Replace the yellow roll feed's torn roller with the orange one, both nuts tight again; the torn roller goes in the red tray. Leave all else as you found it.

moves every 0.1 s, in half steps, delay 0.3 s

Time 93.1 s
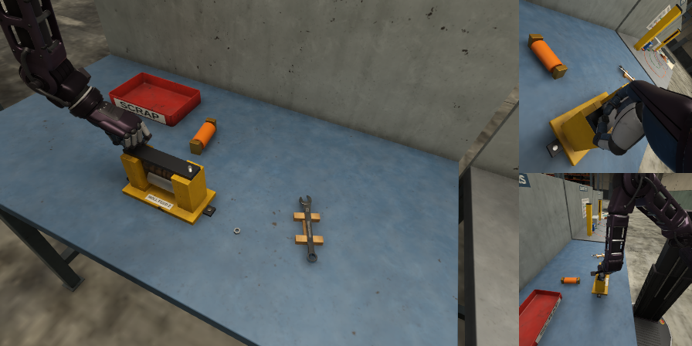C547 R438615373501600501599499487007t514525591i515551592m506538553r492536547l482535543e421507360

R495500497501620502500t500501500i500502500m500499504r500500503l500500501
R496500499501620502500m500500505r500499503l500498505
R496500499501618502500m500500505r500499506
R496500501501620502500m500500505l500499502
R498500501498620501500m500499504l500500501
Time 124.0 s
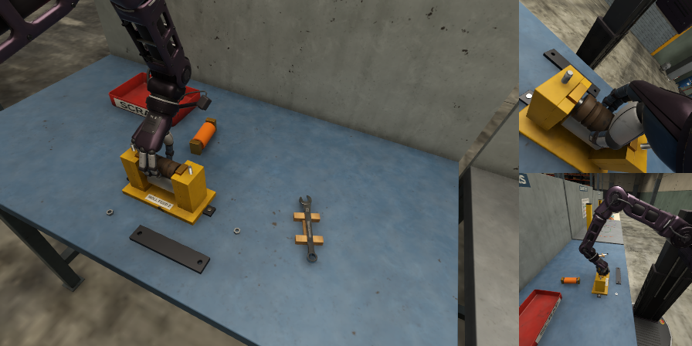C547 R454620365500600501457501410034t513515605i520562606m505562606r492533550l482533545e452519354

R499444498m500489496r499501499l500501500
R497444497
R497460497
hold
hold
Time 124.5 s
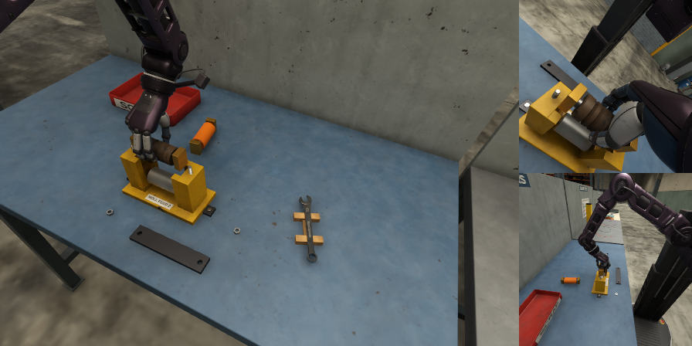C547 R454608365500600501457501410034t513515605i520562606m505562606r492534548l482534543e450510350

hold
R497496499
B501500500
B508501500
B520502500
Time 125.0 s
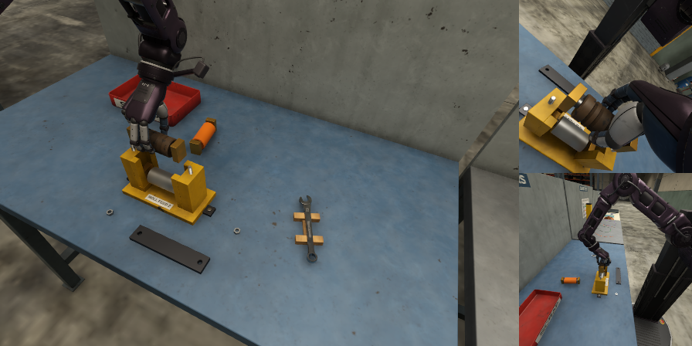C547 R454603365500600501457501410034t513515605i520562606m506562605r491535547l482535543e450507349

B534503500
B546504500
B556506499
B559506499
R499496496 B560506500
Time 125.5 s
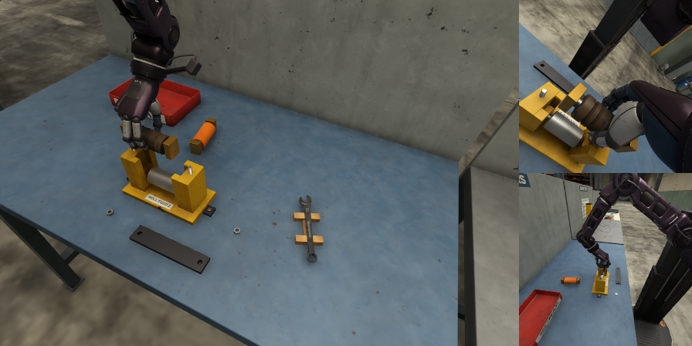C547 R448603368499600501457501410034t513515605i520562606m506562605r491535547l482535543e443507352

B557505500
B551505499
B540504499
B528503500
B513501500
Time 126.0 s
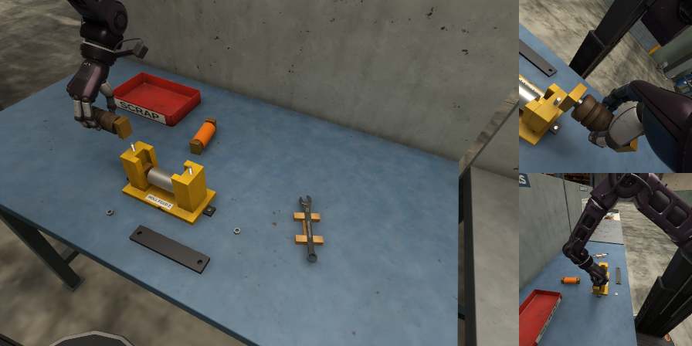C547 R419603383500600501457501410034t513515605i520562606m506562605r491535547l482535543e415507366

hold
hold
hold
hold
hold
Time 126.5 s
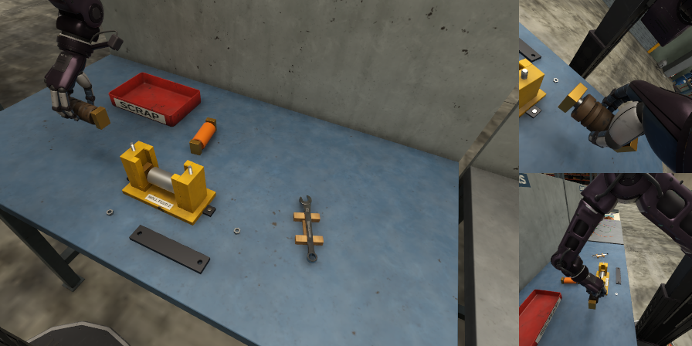C547 R408603389500600501457501410034t513515605i520562606m506562605r491535547l482535543e404507372

hold
hold
hold
hold
hold
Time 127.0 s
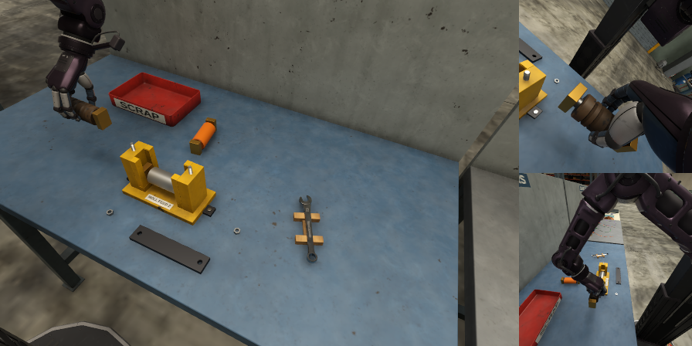C547 R409603389500600501457501410034t513515605i520562606m506562605r491535547l482535543e405507372

R508502510500474500500
R519510525499446498500
R532520540499420498500
R537528547499406498500
R540530550499398498500
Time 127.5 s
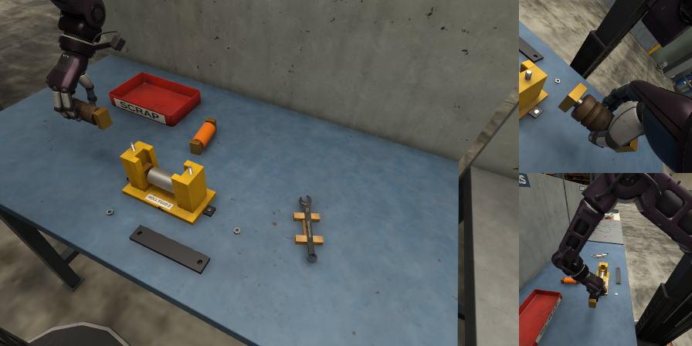C547 R409604389500600501461501408034t513515605i520562606m506562605r491535547l482535543e404508373

R539530554501394497500t500522494i498489497r500501499
R537528561502394499500
R536528568502392499500
R532526576502394499500
R528522583501394497500
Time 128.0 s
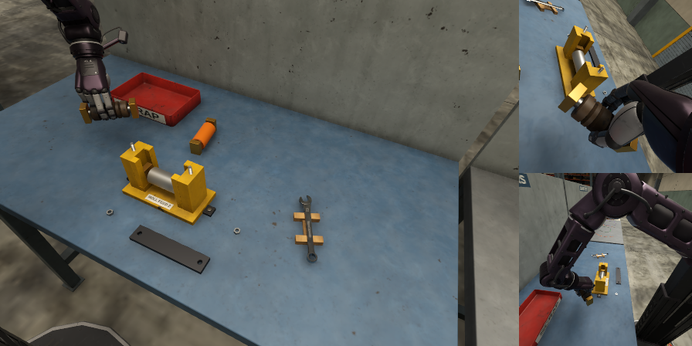C547 R418611401500600500536500407034t513515605i520562606m506562605r491535547l482535543e402516379

R524520595501394497500
R520516603502392499500
R517514613502392499500
R516512617502394499500
R514510616502398499500
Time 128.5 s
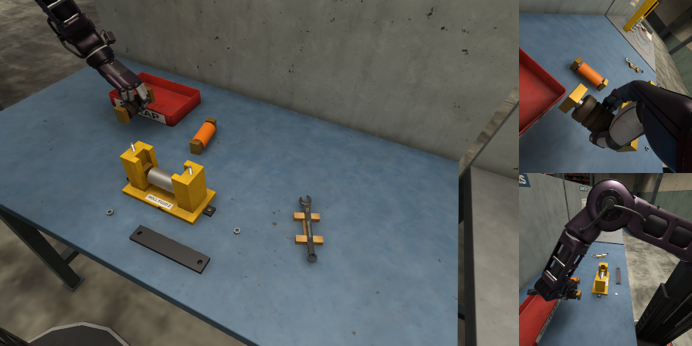C547 R426618420500600500595500470034t512515604i519562605m505562605r491536547l482535543e401523383

R511508608502404499500
R509506590504420499500
R506502568504440499500
R502498537504466499500
Rt503522495
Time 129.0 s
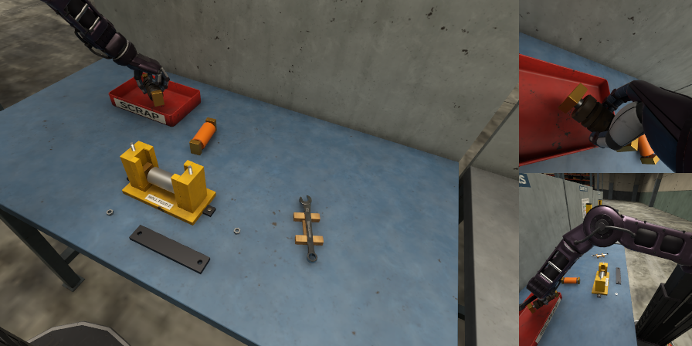C547 R430623448500600499585501553034t512515604i519562605m505562605r491536547l482535543e404534384

R498492501
hold
hold
R497512491
R497532484
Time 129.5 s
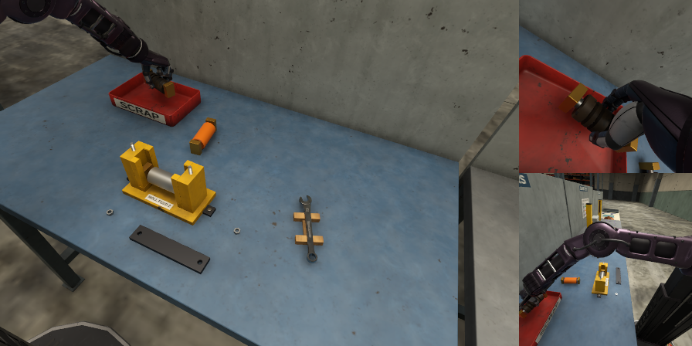C547 R431624457500600500567500574034t513515604i519562605m505562605r491536547l482535543e405542384

R497548484
R499550490
R498540494
R496528495
R497518497
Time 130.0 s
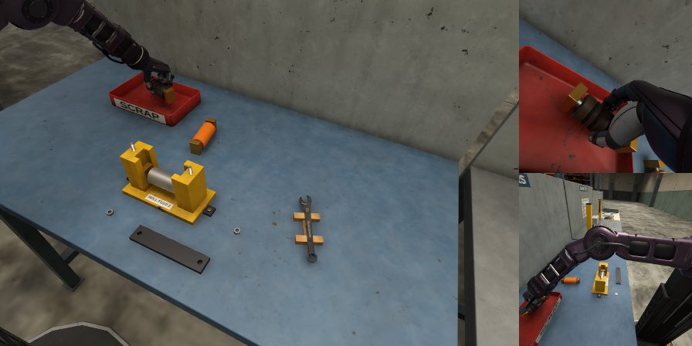C547 R431630456500600500567500574034t513515605i519562605m505562605r491536547l482535543e406545384

R497518497t500517497i500492499m500492498
R497510497501498502500t500506499i500497499m500497499
Rt500499500i500501500m500501500
Rt500497500i499503500m500503500
Rt500495500i499505500m500505500
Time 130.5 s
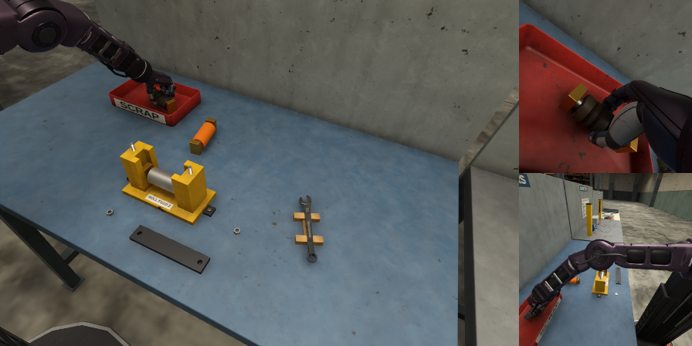C547 R431639456500600500567500574034t513515605i520562605m505562605r491536547l482535543e405555384

Rt500490500i500512500m500512500r500499503l500500501
Rt500492500i501509500m500509500l500498505
Rt500496500i501505500r500498506l500499503
hold
Rr500500503l501499502
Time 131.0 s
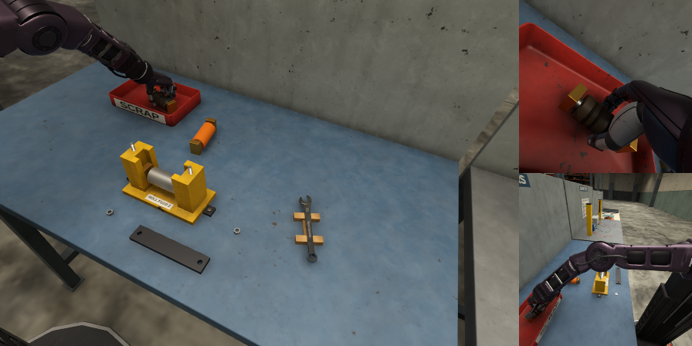C547 R431639456499600500567500575047t513509605i519568605m506568605r491536547l482535543e405555384

Rr500500503l501499503
Rr500500502
hold
Rr500500501l500500501
R498498494
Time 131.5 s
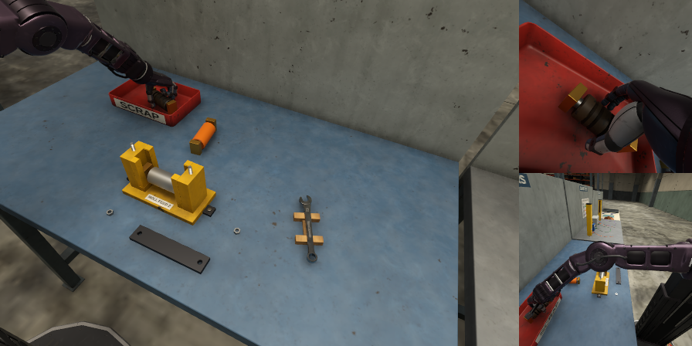C547 R431639456499600500567500575056t513505605i520573605m506574605r492534554l482533548e405555384

hold
hold
hold
R497472497
R498446494502502499500
R506428481502518499500
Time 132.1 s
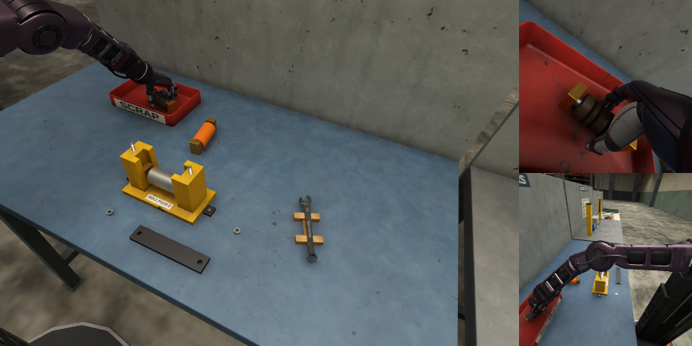C547 R431639455499600500567500575056t513505605i520573605m506574605r492534556l482533550e406555384

R517428463500538500500
R535430440498568501500
R547432421498592501500
R555432408498602501500
R558432402498600501500
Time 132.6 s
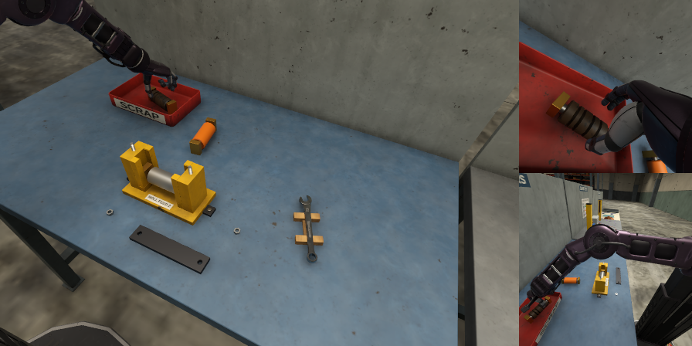C547 R433628452500600501575499566056t513505605i520573605m506574605r492534556l482533550e405541384

R556432403498590501500
R552436411498578501500
R543448427498562501500
R532464443498546501500
R516482467498526501500
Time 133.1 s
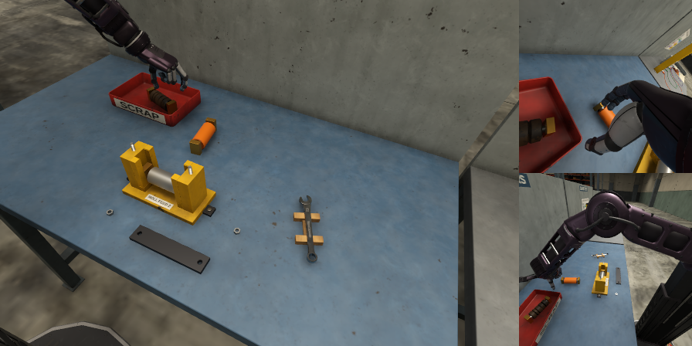C547 R447611432500600502600500495056t513505605i520573605m506574605r492534556l482533550e403525382

hold
R499498496
hold
hold
B496500502
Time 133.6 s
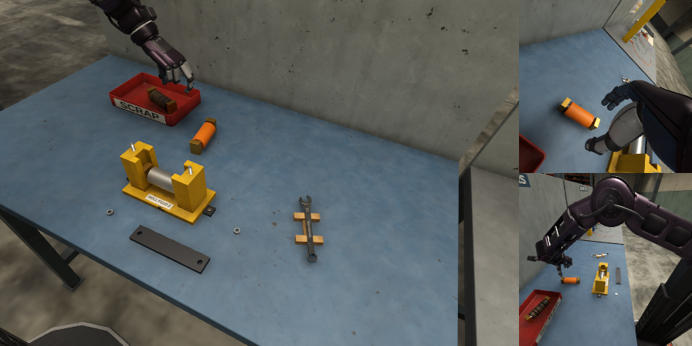C547 R454604420500600501593501462056t513505605i520573605m506574605r492534556l482533550e405520379

B485499507
B470498513
R506500494500500500500 B458497518
B450496521
B448496522
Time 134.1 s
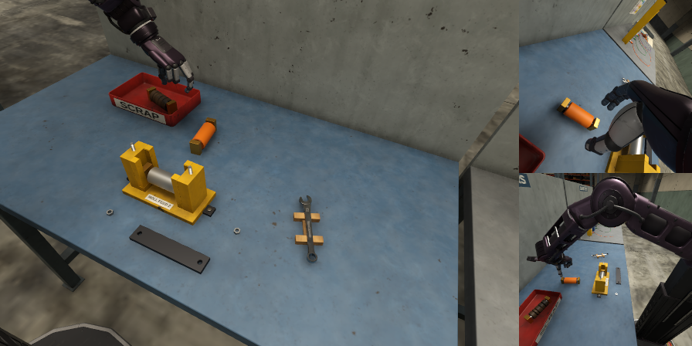C547 R454603420500600501593500464056t513505605i520573605m506574605r492534556l482533550e406520378

B453497521
B464498516
B479499510
hold
hold
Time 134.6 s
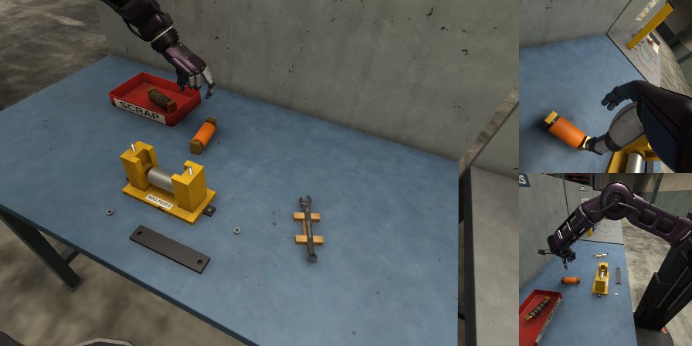C547 R467604414499600501596501471056t513505605i520573605m506574605r492534556l482533550e420520370

hold
R499498498
hold
hold
hold
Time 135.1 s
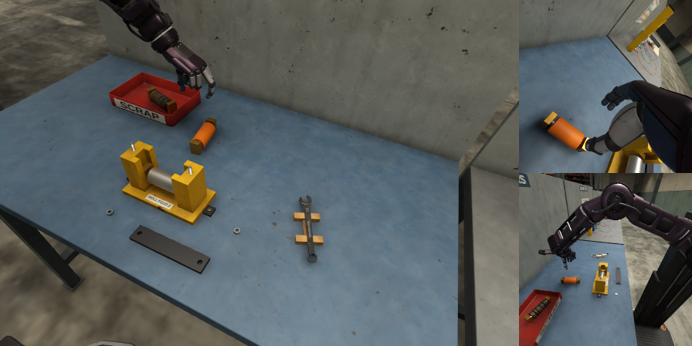C547 R467604415500600500596500472056t513505605i520573605m506574605r492534556l482533550e422520369

hold
R500528500500498500500t500499500i500502500m500501500
R504558499500496500500
R505590503500500500500
R502600506499504498500
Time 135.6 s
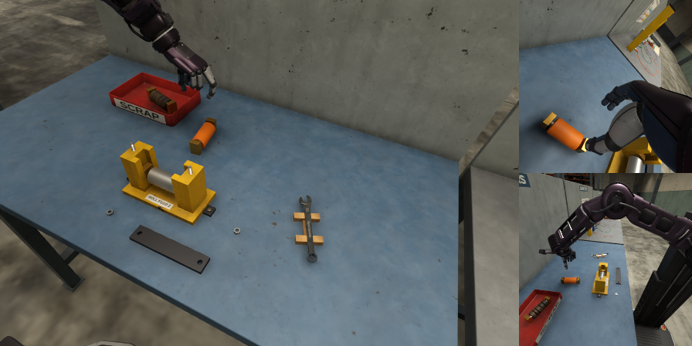C547 R468604414500600501596500472056t513505605i520573605m506574605r492534556l482533550e422520369

R499590504
R498568501
R497536499
hold
hold
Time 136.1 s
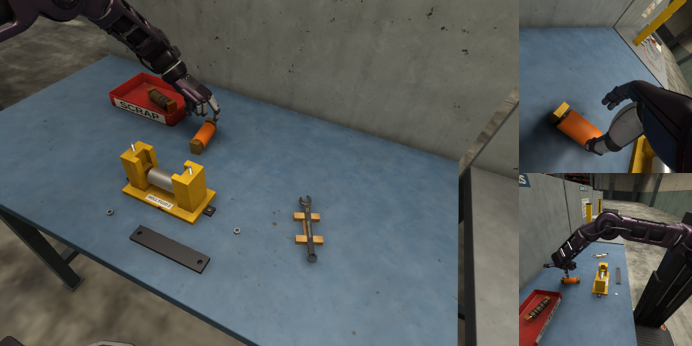C547 R469625416500600500596500471058t513504605i520575605m506575605r492534556l482533550e424537372

hold
hold
hold
R498498501
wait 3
R499520496
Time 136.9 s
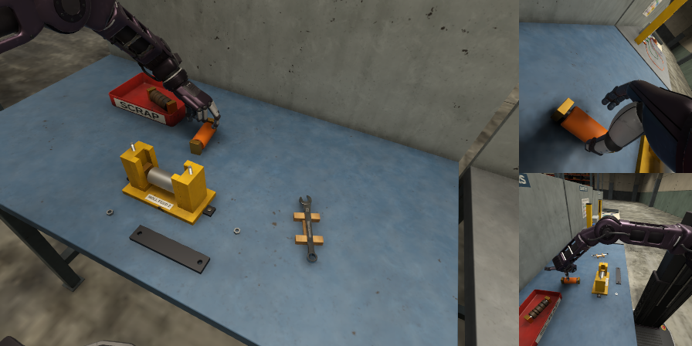C547 R469628416500600500596500471058t513504605i520575605m506575605r492534556l482533550e425541372

R499538496500502500500
R499550498
R497546499
R497540499
R497528497t500504500i500496500m500495500
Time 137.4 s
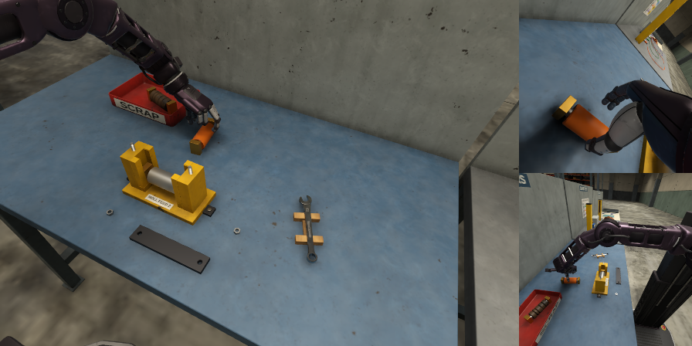C547 R469631416500600500596500471058t513504605i520575605m506575605r492534556l482533550e425545372

R499516496
R499504498502498499500i500496500m500495500
Rt500504500i500496500m500495500
R497498499500500500500i500496500m500495500
Rt499504500i500495500m500495500
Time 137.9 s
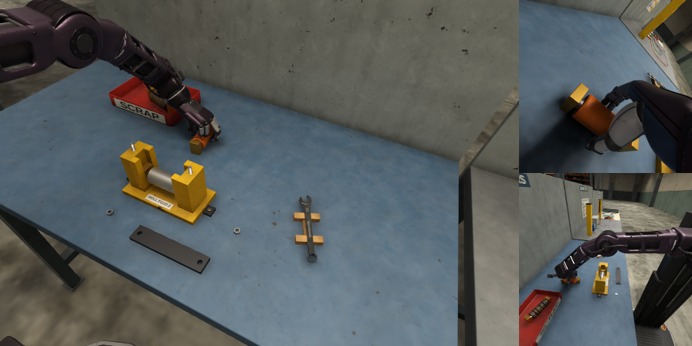C547 R469640416500600500595500470053t513507605i520572605m506571605r492534556l482533550e425555372

R497498497500500500500t499504500i500495500m500495500
Rt500504500i500495500m500495500
Rt500504500i500495500m500494500
Rt500504500i500495500m500500499
Rt500499500i500494500
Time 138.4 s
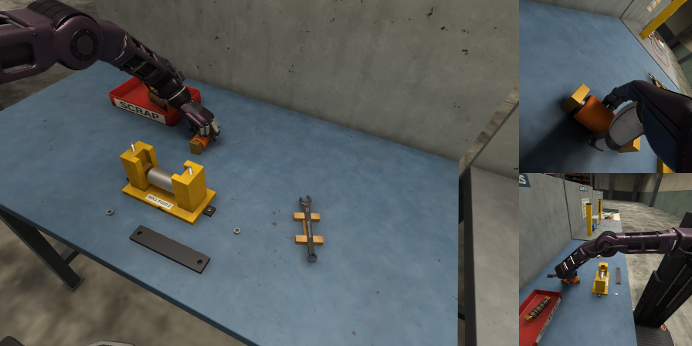C547 R469641416500600500596500471041t512512605i520566606m506564605r492534556l482533550e425555372

Rt500506499i500497499m499496498
Rt501514497i499494498m499491498r500500498l500500498
Rt502523494i499490497m499488497l501500498
Rt502523494i499489498m500488497r500500497
Ri499489498m500488497l501501498
Rr500500498
Rr500500498l500500498
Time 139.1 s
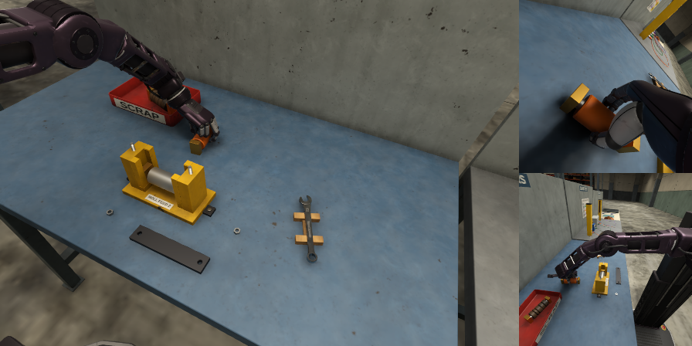C547 R469641416500600500596500471033t513515604i520561605m505561605r492534554l482533548e425555372

Rr500500498l500500498
R497496497
Rt502523494r500500498l500500498
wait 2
R497480497r500501498l500501499
R497462497
R494436494500504500500
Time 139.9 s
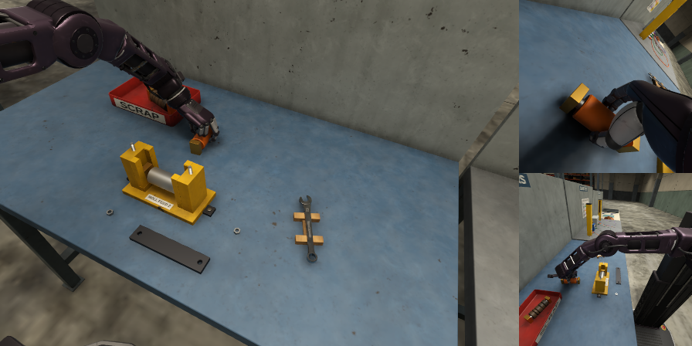C547 R469641416500600500596500471033t513515604i520561605m505561605r492534549l482533544e425555372

R487414485500510500500
R470400472500526500500
R452398457500542500500
R432410441500560500500
R421426429500572500500
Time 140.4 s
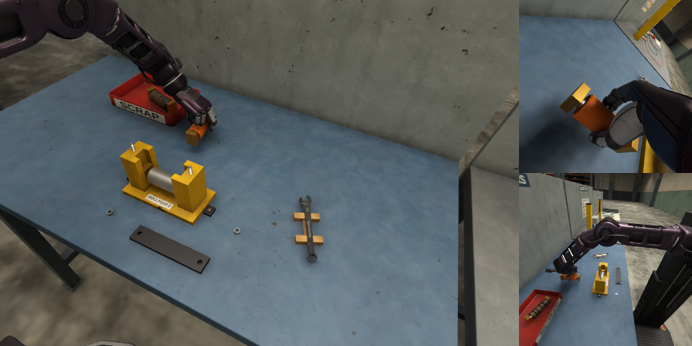C547 R468628414500600500594500467034t513515604i520562605m505562606r492535548l482534543e425543373

R413440422499584503500t501522494i498488497m499487495r500501499l500501499
R407448419499592503500
R405456418499598503500
R406460420498602501500
R412468426497602503500
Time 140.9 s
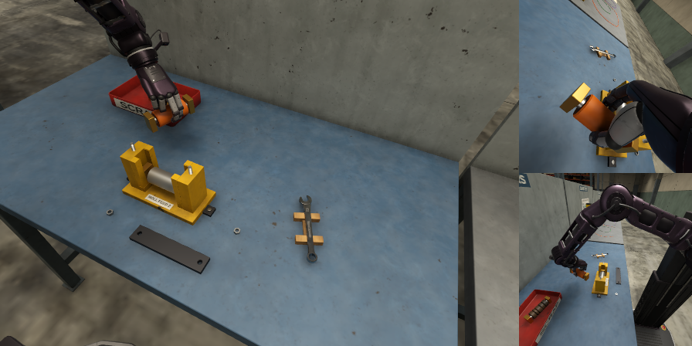C547 R451610399500600501562501422033t513515604i520561605m505561605r492535547l482535543e421521370

R418476432499598503500
R433488444499580503500
R451496460499558503500
R471498476499532503500
hold
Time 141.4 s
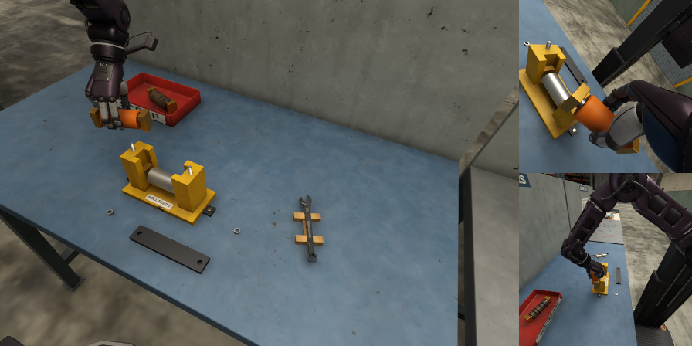C547 R430603382501600501485501401033t513515604i519561605m505561605r492535547l482535542e420509364

R495498497
hold
hold
R497496497500502500500
B499500499
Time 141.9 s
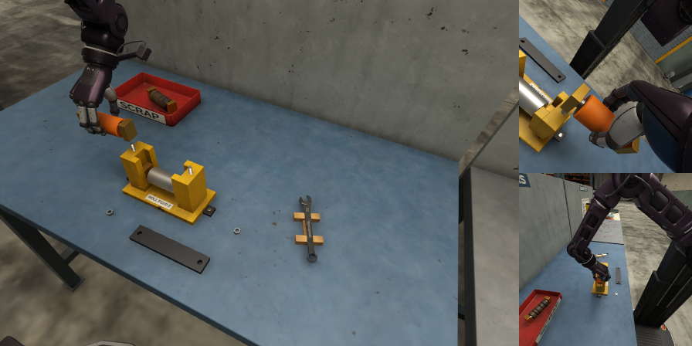C547 R425604378500600501466500406033t513515604i519561605m505561605r492535547l482535542e421506362

B491499493
R499494498 B477498483
B464498474
Rt500523495i499489498r499501500 B459498471
B463498474
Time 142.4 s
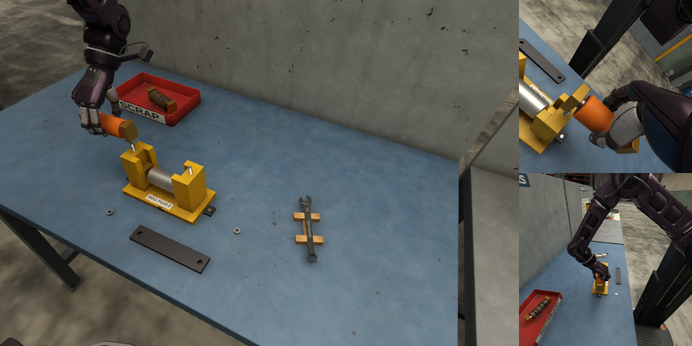C547 R428604377500600500464500407033t513515604i519561605m505561605r492535547l482535542e423507362

B477498483
hold
hold
hold
hold
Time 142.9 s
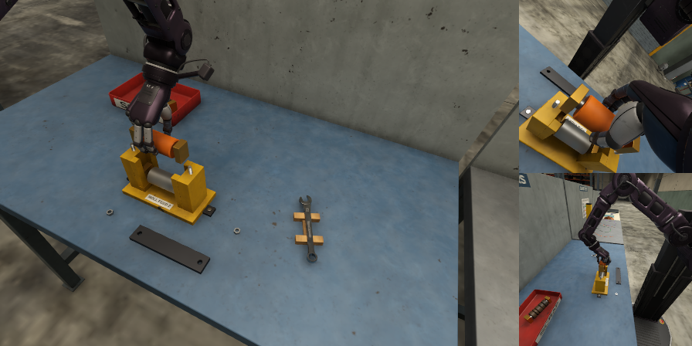C547 R456603364499600501456500410034t512515605i519561605m505561605r491536547l482535542e448507351

hold
hold
hold
hold
hold
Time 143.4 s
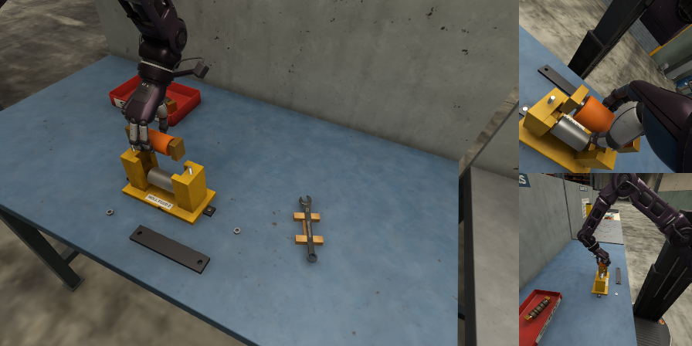C547 R454604365500600500456500410034t511515605i519561605m505561605r491536547l482535542e447507351

hold
hold
R501508496
R502520493500502500500
R502528493
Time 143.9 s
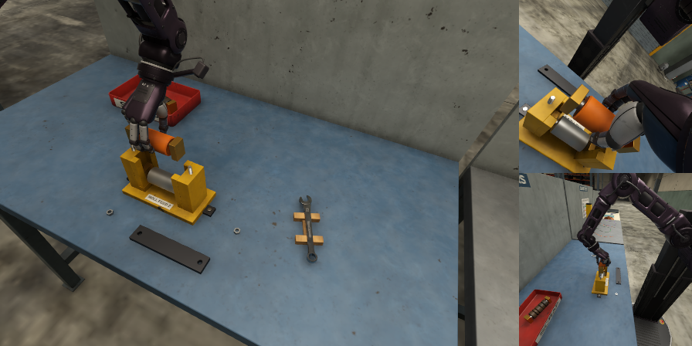C547 R454604366500600500456500410034t511515605i519561605m505561605r491536547l482535542e448507351

R501526496
R497516497
hold
R497496497t503523494
hold
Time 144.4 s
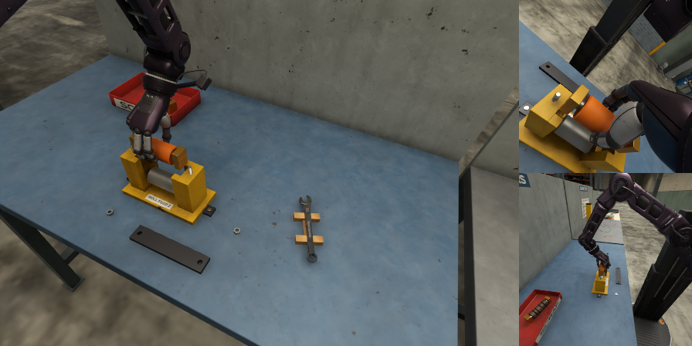C547 R454610365500600500456500410034t511515605i519561605m505561605r491536547l482535542e449510352

hold
hold
hold
R497498499
hold
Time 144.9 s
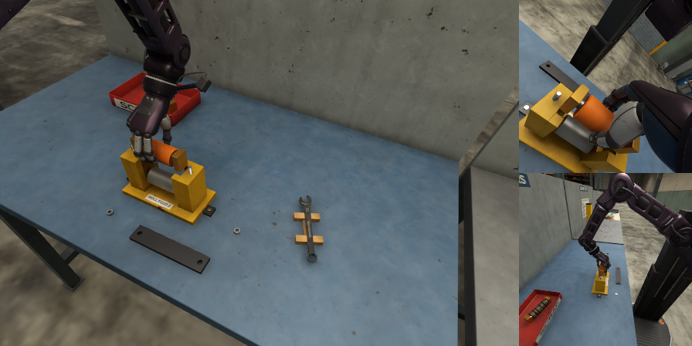C547 R454610365500600500456500410033t512515605i519561606m505561605r491536547l482535542e449511353

hold
hold
R497496499503498503500
R497498499504494505500
R497500499t500523494
R497500499501498502500
